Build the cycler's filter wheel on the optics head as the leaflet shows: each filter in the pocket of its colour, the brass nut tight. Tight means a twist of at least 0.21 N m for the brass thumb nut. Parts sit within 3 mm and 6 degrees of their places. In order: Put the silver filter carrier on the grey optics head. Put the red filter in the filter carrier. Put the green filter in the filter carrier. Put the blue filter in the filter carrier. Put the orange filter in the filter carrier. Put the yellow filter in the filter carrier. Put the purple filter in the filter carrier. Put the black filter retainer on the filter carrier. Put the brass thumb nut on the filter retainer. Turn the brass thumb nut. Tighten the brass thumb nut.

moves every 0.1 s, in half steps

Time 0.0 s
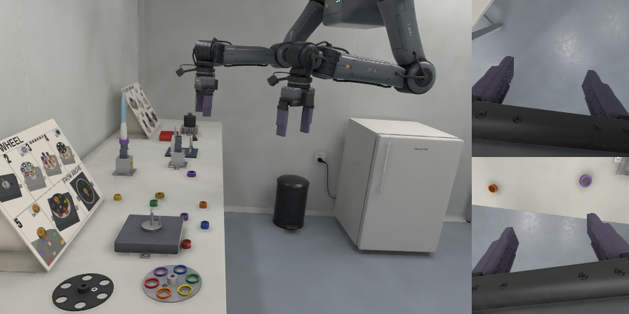C517 R475560574499600498466502594094e547505620 L545557504500600500576500565094e633512522

hold
hold
Re484490500
Re474482501
Re474482503
Re472480505
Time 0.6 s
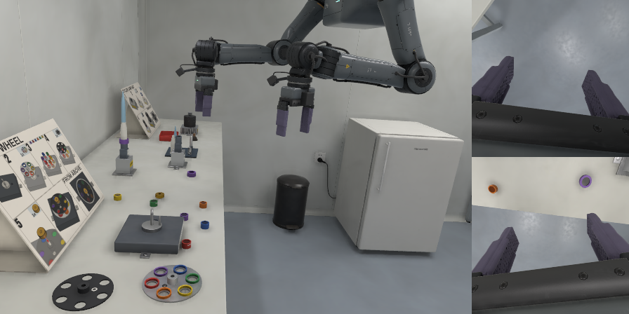C517 R474560574499600498466502594094e543502620 L545557504500600500576500565094e633512522

Re470480505
hold
hold
hold
hold
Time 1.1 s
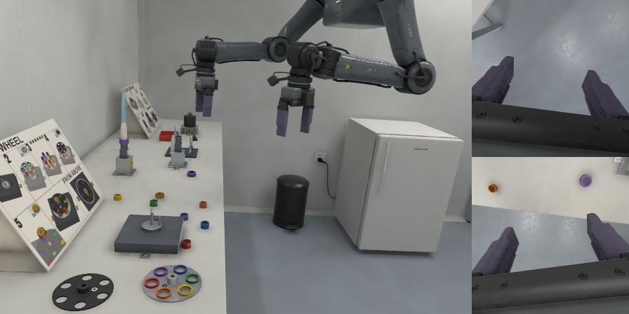C517 R475560574499600498466502594094e539499621 L545557504500600500576500565094e633512522

hold
B499502495
B498504486
B498508476
B497511466
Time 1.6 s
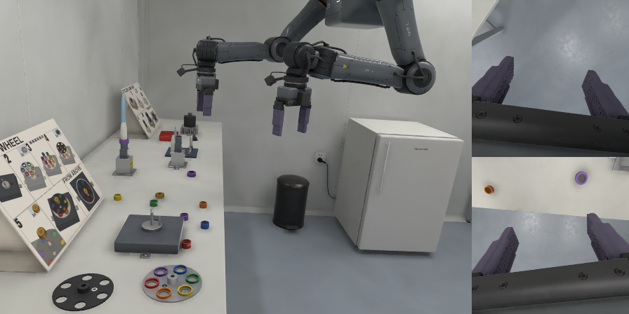C517 R475560578499600498471502596094e541499622 L542558505500600500579500561094e631512519

B495514456
B494517447
B494520440
B494522434
B493523429
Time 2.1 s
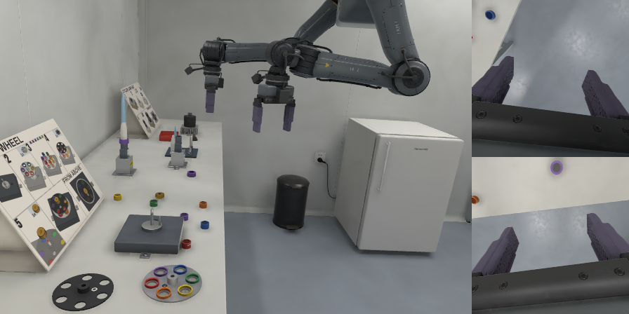C517 R480560596498600498493502600094e554499624 L529557509500600500591500541094e620513505

B493524425
B493525423
B493526423
B492525424
B493524425
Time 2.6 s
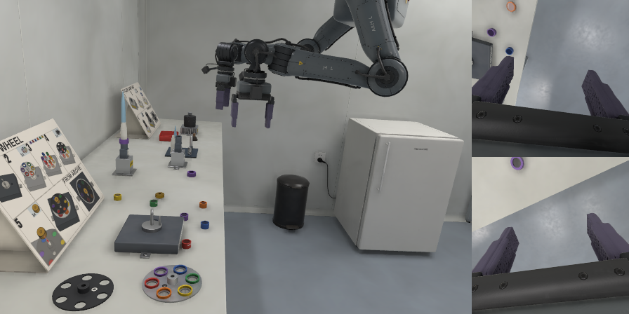C517 R493560617498600498523502597094e571499622 L514557520500600500599500513094e600513489

B493523429
B494522434
B494520441
B495517448
B495514457
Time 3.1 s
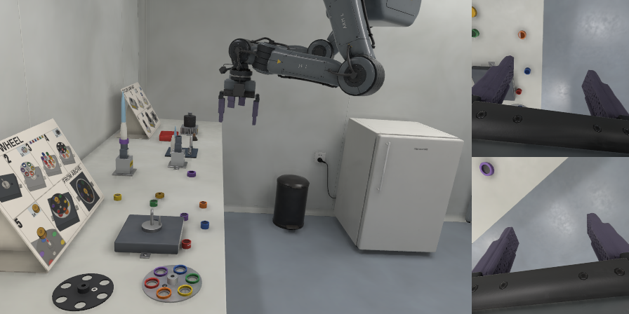C517 R506560631497600499545502589094e585499617 L505557531500600500599500490094e580513481

B496511466
B497507476
B499504486
hold
hold
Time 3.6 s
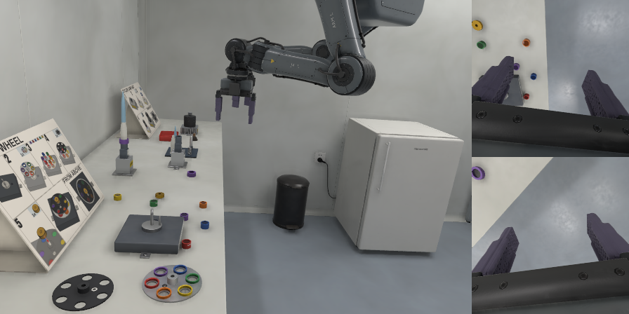C517 R511560634497600499550502586094e589499615 L503557535500600500599500483094e573513480

hold
hold
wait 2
L500500502500504500500
L499500506500510500500
L499498512500516502500e483502490
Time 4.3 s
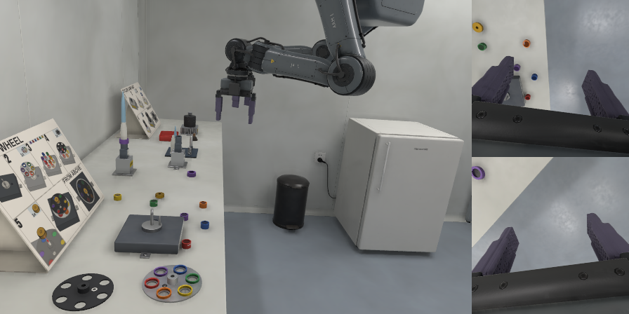C517 R511560634497600499550502586094e589499615 L503557535500600500598500481094e573513480

L500498518498524502500e472502483
L500498520498532502500e468502484
L501498526498540504500e464502482
L503500526498546504500e455502479
L507502525496554502500e449500478
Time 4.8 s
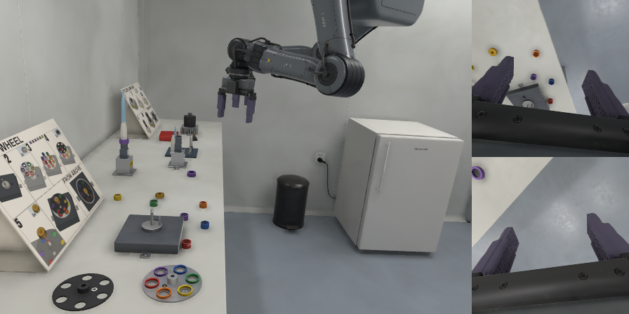C517 R511560634497600499550502586094e589499615 L503557542496600499586503449094e563513474

L509502523492560503500e443498476
L512504519490564503500e437494475
L515510512488570503500e433490473
L518514502486574502500e428486472
L517516490482578500500e424480472
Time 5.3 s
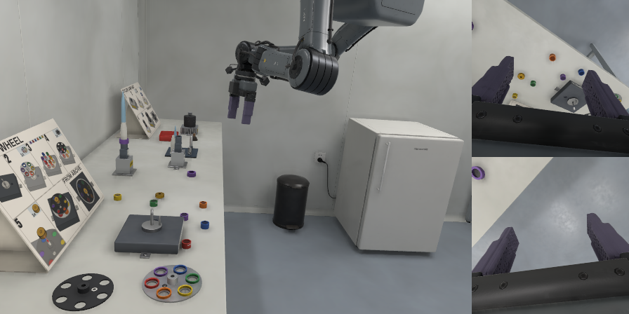C517 R511560634497600499550502586094e589499615 L506559546491599494544498410094e544511467

L518520478478580499500e422474473
L516524464474582499500e418468473
L512526446470582497500e418462473
L504526429465580494500e419454475
L496524414461580492500e419446477
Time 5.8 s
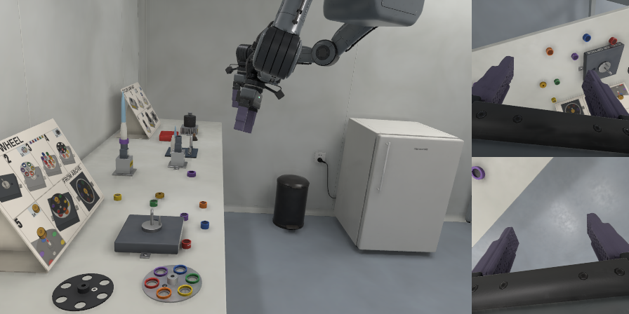C517 R511560634497600499550502586094e589499615 L510566533481595477461471413094e521501459

L486518399457578491500e421440479
L479512384452574487500e425434480
L467506373448572488500e430428484
L450498379453570491500e434422485
L430492399461568494500e440418487
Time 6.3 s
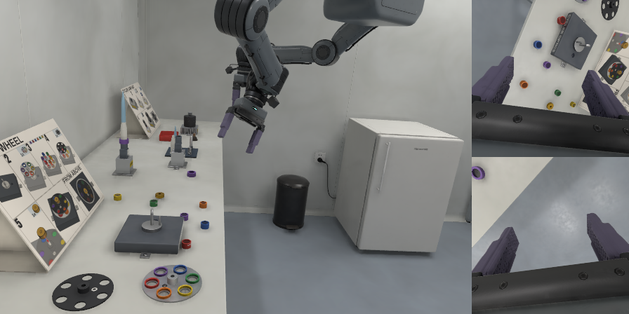C517 R511560634497600499550502586094e589499615 L504569505467584456417452471094e500481454

L416490417467568496500e448416488
L415486427471566495500e455416491
L421480428471562493500e459416497
L428476430469556493500
L434474433469552491500
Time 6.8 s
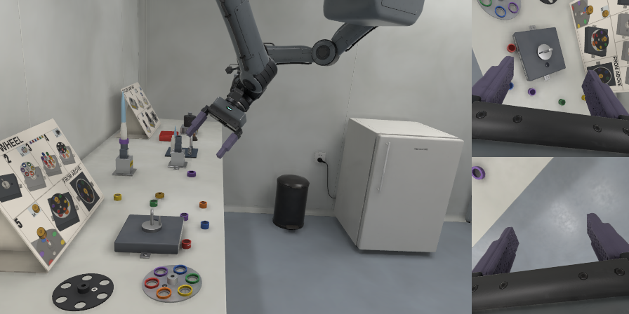C517 R511560634497600499550502586094e589499615 L480564480442572461420460545094e488457452

L440470434469548491500
L449468437471542491500
L455468443473536491500
L462468448475532491500
Re500502500 L467468453477528493500e495448507
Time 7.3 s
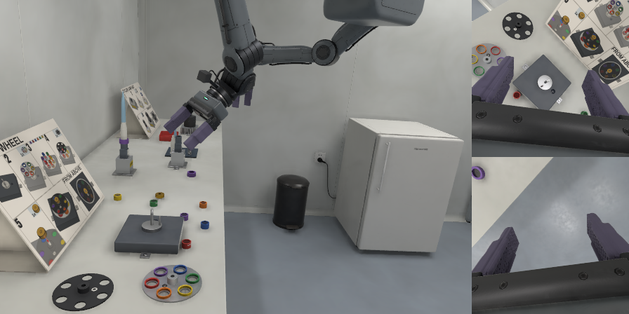C517 R511560634497600499550502586094e589499615 L466555463434568467443485581094e483437454

L473472459481522494500
L478476466485518496500
L483480474487514495500
L488488483490508497500
L495494491494504499500
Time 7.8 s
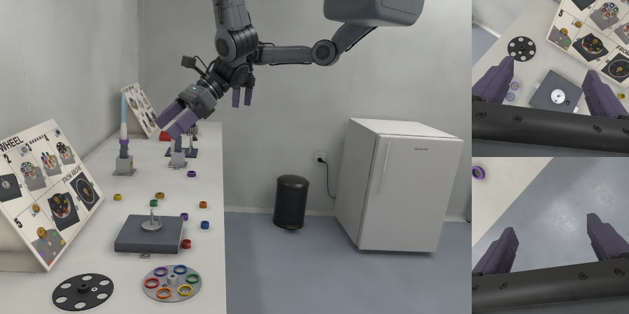C517 R511560634497600499550502586094e589499615 L460549455432566468456499590094e482429455

L500498496
hold
hold
hold
R500504500 L500504500
R500514500e500514500 L500514500e504514496
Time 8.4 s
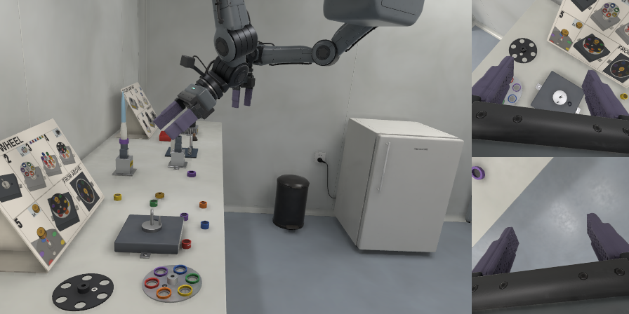C517 R511561634497600499550502586094e589499615 L460550454432566467457500590094e482428455

R500528500e500530498 L500528502e502526498
R502540500e500540500 L500540502e500540500
R500548500e503542506 L500548500e502548498
R500552500e503542506 L500552500e502552498
R500546500e502542502 L502546500e500546500
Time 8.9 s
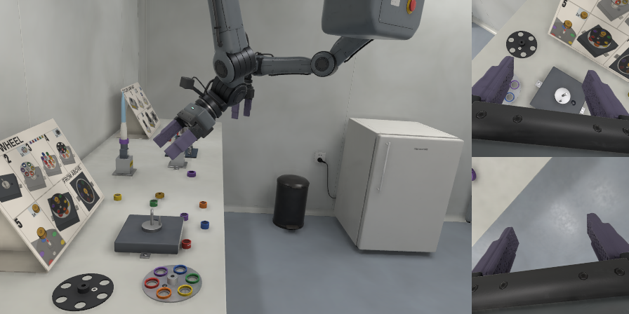C517 R511573634498600499550502586094e589510616 L460562454432566468457500590094e482440455

R498538500e500540498 L500538498e500538500
R498536498e500540498 L500536498e500536500
R500540500e500540502 L500540500e500540500
R500542500e500540502 L500542500e500540500
R500540500e500540500 L500540500e500538500
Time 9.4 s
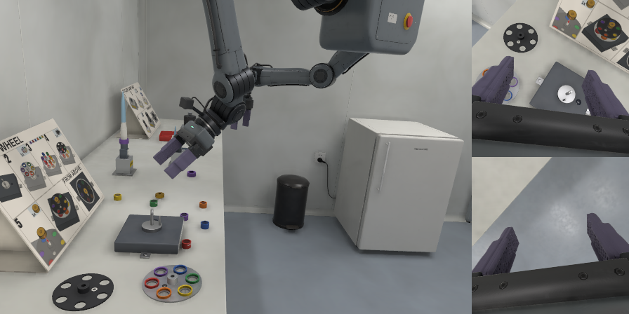C517 R511584634497600499550502586094e589521616 L460573454432566468457500590094e482451455

R500538500e500540500 L500538500e500538500
R500536500e500540498 L500536500e500536500
R500528500e495538493 L500528500e498526502
R500514498e495526493 L498514500
hold
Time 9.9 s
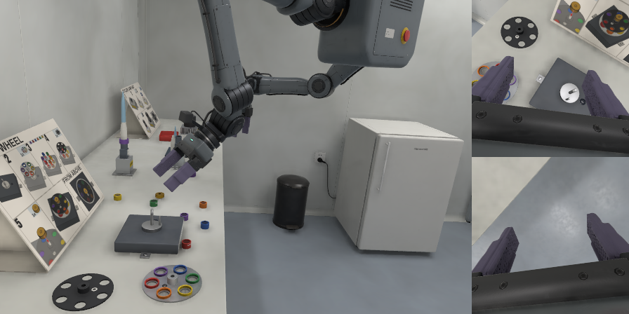C517 R511591634497600499550502586094e589531615 L460580454432566467457500590094e482459455

hold
hold
hold
L506508485504500496460
L514516466505498491460
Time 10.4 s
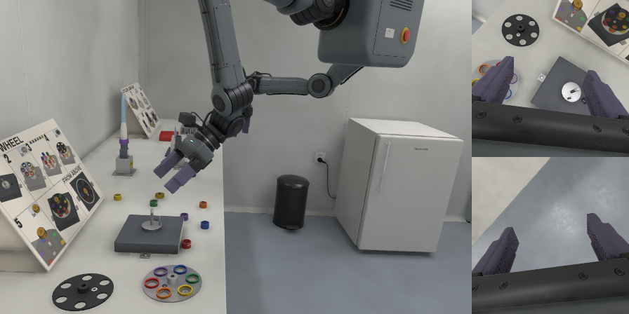C517 R511591634497600499550502586094e589531615 L461581453433567468457500590094e482459455

L520524447506496485460
L525532435510496479500
L528538428513494472500
L530542428515494470460
L527548435515494472473
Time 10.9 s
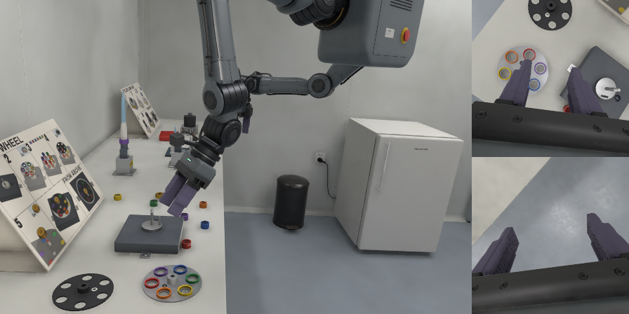C517 R511591634497600499550502586094e589531615 L468592434452584474453500588043e482457455

L524558443515494472500
L519570456515494472500
L512578466515494472500
L508582479515494474500
L505580489514494478500
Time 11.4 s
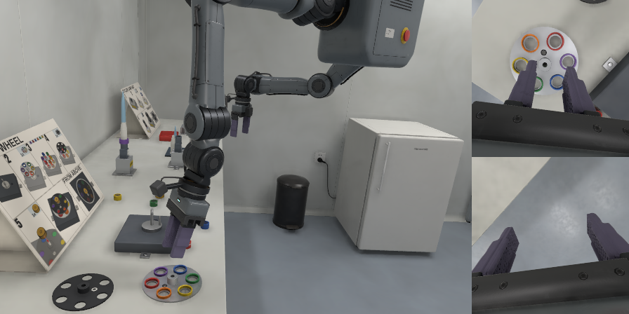C517 R511591634497600499550502586094e589531615 L472612424476596486447499585037e484470452

L504566498508496485500
L500546500505498489500
L500524500
hold
hold
hold
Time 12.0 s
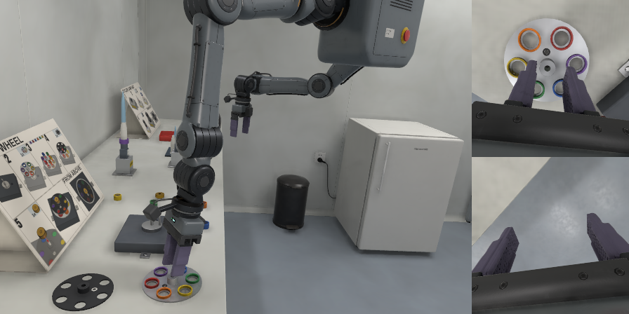C517 R511591634497600499550502586094e589531615 L472621423483598489446500584037e486480451

L493508493
L488516485500502500500
L493526489
L498530496
L500522502
